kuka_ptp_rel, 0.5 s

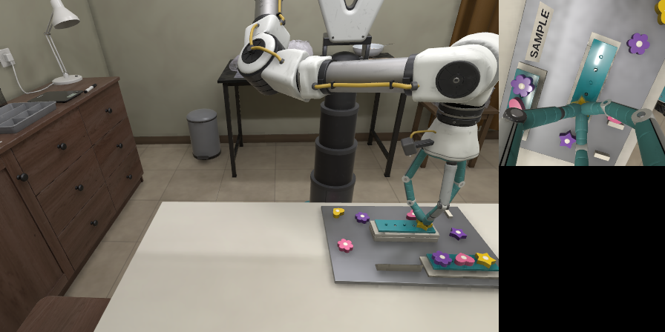R joints 52 2 -63 74 -134 99 63, 484 138 56, 1 0 -100, -100 8 -1, 0, tips 0 -6 200, 5 1 199, -4 2 199. Torso joints 452. Camera 992 -90 467, -84 -19 -52, -19 98 -6

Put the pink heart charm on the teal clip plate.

PTP_REL {A1 -0.67, A2 1.75, A3 -2.00, A4 5.93, A5 1.07, A6 1.45, A7 36.39}
GRIP(37.0)
SET_thumb({thumb_x 0.0, thumb_y -27.5, thumb_z 2.3})
SET_index({index_x 27.2, index_y 15.3, index_z 3.8})
SET_middle({middle_x -28.6, middle_y 16.2, middle_z 4.6})
